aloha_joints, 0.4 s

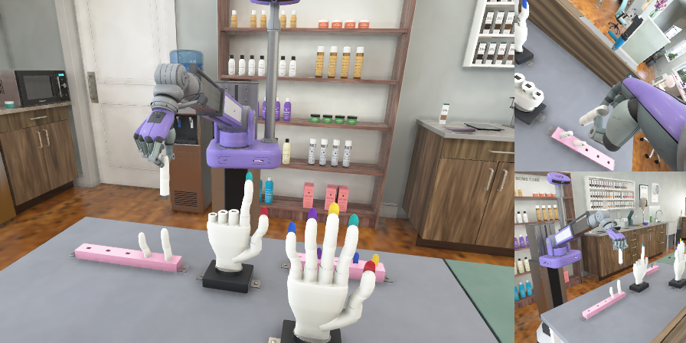R joints 12 107 170 0 -72 0, 765 -139 1086, -3 1 -100, 98 -21 -3, 0, tips 18 32 104, 18 62 105, 7 33 70, -8 29 64, -17 31 57. Torso joints 600. Base. Camera 1468 64 1317, -95 3 -32, 2 100 3
[0.214, 1.869, 0.170, 0.005, -1.251, 0.002, 0.00, 0.018, 0.032, 0.104, 0.018, 0.062, 0.105, 0.007, 0.033, 0.070, -0.008, 0.029, 0.064, -0.017, 0.031, 0.057, 0.600, 0.000, 0.000, 0.000]

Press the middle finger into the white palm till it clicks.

[0.064, 1.909, 0.193, -0.080, -1.303, 0.160, 0.00, 0.018, 0.037, 0.101, 0.020, 0.054, 0.101, 0.007, 0.032, 0.070, -0.008, 0.029, 0.063, -0.016, 0.030, 0.058, 0.600, 0.000, 0.000, 0.000]
